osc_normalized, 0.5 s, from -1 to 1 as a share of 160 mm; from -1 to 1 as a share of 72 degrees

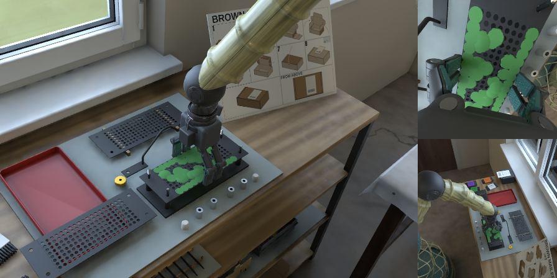R 674 -232 50, 0 0 -100, -97 23 0, 99. Base. Camera 283 406 798, 37 -65 -66, -82 -57 9

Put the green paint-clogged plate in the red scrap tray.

[0.052, 0.054, 0.314, 0.000, 0.001, 0.057, -0.60, 0.000, 0.000, 0.000]
